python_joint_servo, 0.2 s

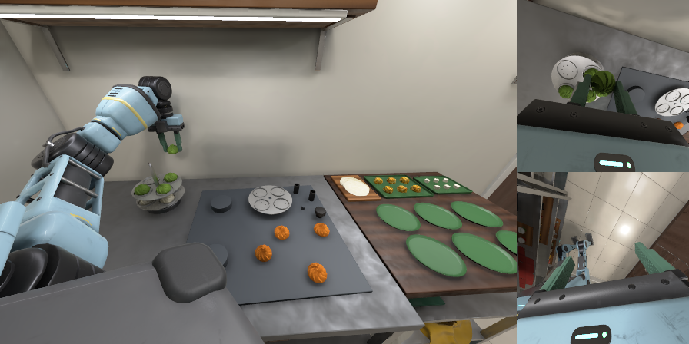R joints 45 124 11 120 -47 95 -149, 314 -386 1153, 0 0 -100, 0 -100 0, 110. L joints 131 89 -76 63 77 -114 25, 336 744 1044, 0 0 -100, 80 -59 0, 41. Torso joints 388. Base. Head 49 32. Camera 181 68 1313, 56 64 -52, 75 -66 0
right.servo_j([0.778, 2.172, 0.194, 2.100, -0.813, 1.664, -2.604])
right.gripper.move(0.110)
left.servo_j([2.293, 1.551, -1.327, 1.103, 1.352, -1.992, 0.441])
left.gripper.move(0.041)
torso.move(0.388)
base.move(0.000, 0.000, 0.000)
head.move(0.851, 0.551)

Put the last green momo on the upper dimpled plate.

right.servo_j([0.779, 2.174, 0.195, 2.098, -0.811, 1.666, -2.605])
left.servo_j([2.408, 1.674, -1.479, 1.164, 1.360, -1.952, 0.435])
left.gripper.move(0.040)
torso.move(0.387)
